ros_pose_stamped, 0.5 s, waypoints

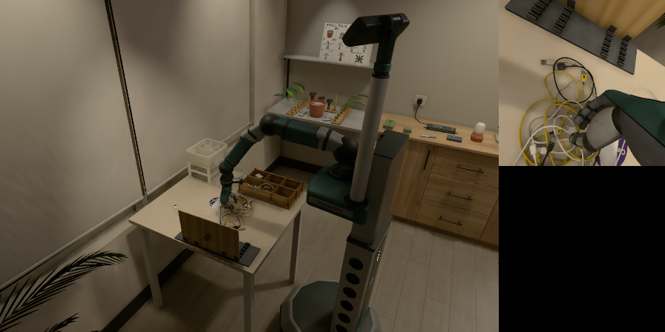R 595 84 49, -14 -58 -80, 21 78 -60, 16, tips 15 32 125, 24 62 125, 6 63 126. Base. Camera -329 1239 1151, 50 -70 -51, -82 -58 0
pose: {position: {x: 0.5952, y: 0.0842, z: 0.0490}, orientation: {x: -0.121, y: -0.942, z: 0.312, w: 0.032}}
gripper: {position: 0.0157}
thumb: {thumb_x: 0.0147, thumb_y: 0.0318, thumb_z: 0.1246}
index: {index_x: 0.0236, index_y: 0.0624, index_z: 0.1253}
middle: {middle_x: 0.0063, middle_y: 0.0626, middle_z: 0.1257}
base: {forward: 0.0000, left: 0.0000, turn_left: 0.000}

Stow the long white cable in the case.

pose: {position: {x: 0.5981, y: 0.0706, z: 0.0325}, orientation: {x: -0.132, y: -0.940, z: 0.312, w: 0.035}}
gripper: {position: 0.0161}
thumb: {thumb_x: 0.0148, thumb_y: 0.0314, thumb_z: 0.1246}
index: {index_x: 0.0240, index_y: 0.0626, index_z: 0.1260}
middle: {middle_x: 0.0063, middle_y: 0.0627, middle_z: 0.1257}
base: {forward: 0.0001, left: 0.0000, turn_left: 0.000}
